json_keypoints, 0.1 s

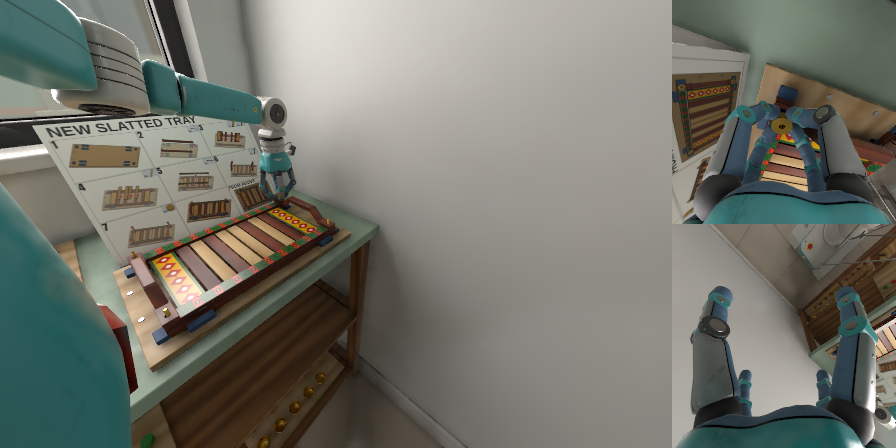R 444 -61 394, 0 0 -100, 0 100 0, 126, tips 0 -73 123, 72 0 123, 0 72 123, -72 0 123. L 478 577 59, 0 0 -100, 91 -42 0, 17, tips 0 12 121, 15 0 122, 0 -18 121, -15 0 122. Base. Head 42 32. Camera 143 60 330, 63 57 -53, 67 -74 0
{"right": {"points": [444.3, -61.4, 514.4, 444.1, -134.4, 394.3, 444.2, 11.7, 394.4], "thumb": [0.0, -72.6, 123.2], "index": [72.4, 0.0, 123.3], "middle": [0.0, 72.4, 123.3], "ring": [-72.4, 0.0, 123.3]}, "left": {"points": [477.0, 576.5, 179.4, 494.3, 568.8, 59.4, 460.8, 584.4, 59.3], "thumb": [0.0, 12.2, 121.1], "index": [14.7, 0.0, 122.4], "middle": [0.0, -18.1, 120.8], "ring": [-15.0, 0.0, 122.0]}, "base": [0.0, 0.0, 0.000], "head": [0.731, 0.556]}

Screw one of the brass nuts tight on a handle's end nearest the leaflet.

{"right": {"points": [444.4, -61.1, 514.4, 444.3, -134.1, 394.3, 444.4, 12.0, 394.4]}, "left": {"points": [476.0, 576.3, 178.9, 483.6, 566.3, 59.0, 470.3, 584.2, 58.8], "thumb": [0.0, 1.0, 115.3], "index": [-4.2, -6.0, 112.2], "middle": [1.0, 2.8, 108.8], "ring": [3.4, -6.0, 111.8]}, "base": [0.1, 0.0, 0.000]}
